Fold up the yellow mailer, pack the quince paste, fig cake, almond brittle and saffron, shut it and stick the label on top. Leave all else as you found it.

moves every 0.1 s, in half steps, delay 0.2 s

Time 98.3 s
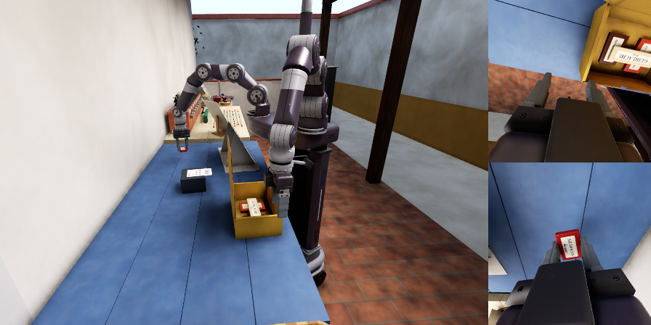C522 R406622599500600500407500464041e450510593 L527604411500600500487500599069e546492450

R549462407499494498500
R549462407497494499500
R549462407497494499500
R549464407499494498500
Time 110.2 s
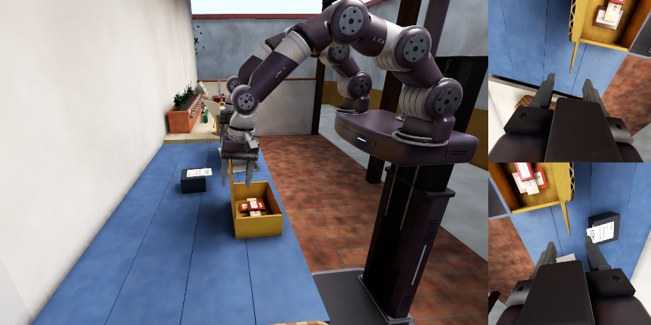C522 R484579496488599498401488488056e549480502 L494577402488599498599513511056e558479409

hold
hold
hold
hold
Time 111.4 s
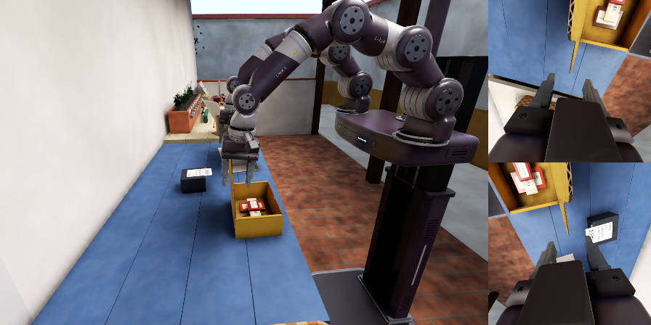C522 R484579496487599498402487488056e548480502 L495577402487599498598513512056e558479409

R503598486502500483500 L499598511501500482500
R500590487501500485500 L499590511501500485500
R504554493500500491500 L502554508502500492500
R505516498 L504516505501500498500
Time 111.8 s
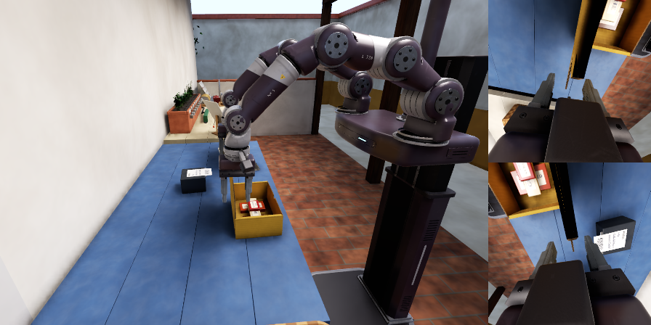C522 R484594493497600500401497488056e542491500 L494593404497600499599503512056e552490409

hold
hold
hold
R500500500
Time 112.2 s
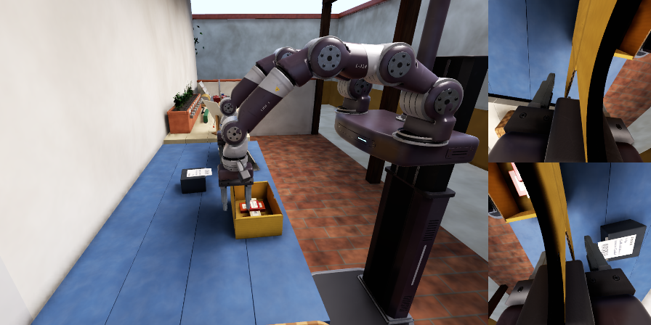C522 R485599493500600499401500488056e540498500 L495598405500600500599500512056e549496409

hold
hold
R504496500
L504496502
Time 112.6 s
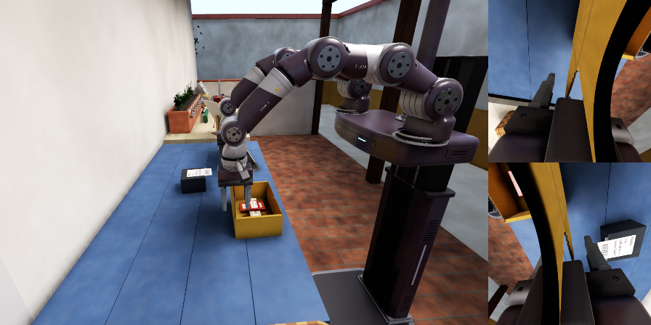C522 R484599493500600499401500488056e540498500 L494598404500600500599500512056e549497409

R504498500
hold
L503498499
hold
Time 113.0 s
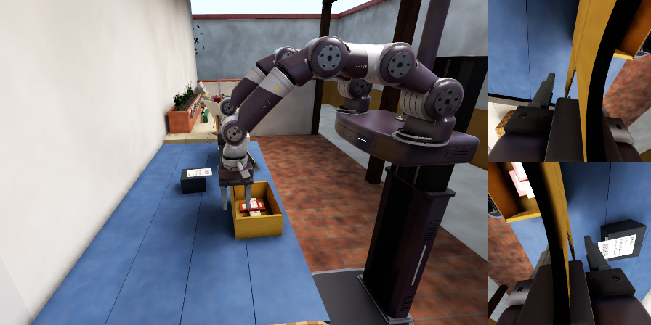C522 R485599493500600499401500488056e540498500 L494598405500600500599500512056e549496409

R503498499500500500460 L502498501500500500460
R501498498500500500460 L501498503500500500460
R499498497500500500460 L499500502500500500460
R501498498500500500476 L500500500500500500476
R509498500500512500500 L508498502500488500500
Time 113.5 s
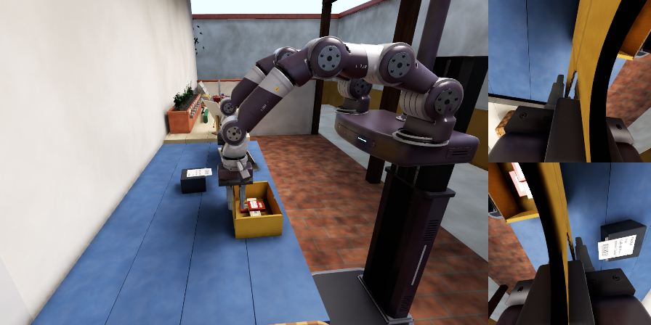C522 R485599492500600500401500488015e540498499 L494598405500600500599500512015e549497409

R521498500500534500500 L520498504500466500500
R533498498500560500500 L533498511500440500500
R543498492500580500500 L542498518500420500500
R548498483500594500500 L544498528501406498500
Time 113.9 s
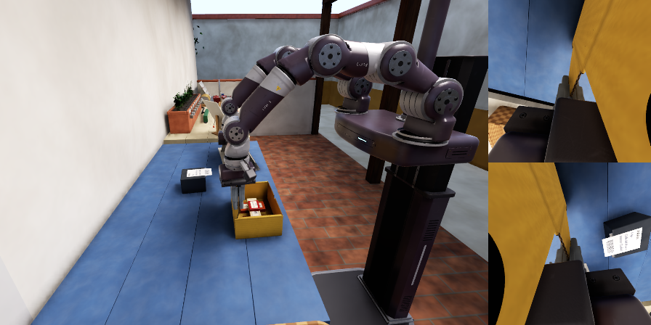C522 R487599492500600500400500505007e540497499 L496598405499600500596501528007e550495410

R548498474498600499500 L541498538499400497500
R544498465499602497500 L532498545499396497500
R537498457499604497500 L525498550501396498500
R529498454498598499500 L518498551501402498500
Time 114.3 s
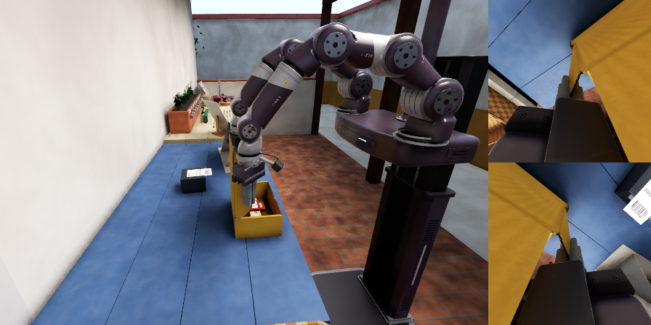C522 R496599489499600500426500567007e544491497 L504598411499600500556501583007e553490412

R520498454498588499500 L508498548501412498500
R512498461498572499500 L503498540501428498500
R506498472498552499500 L500498530501450498500
R507502483497530505500 L504502518502470505500
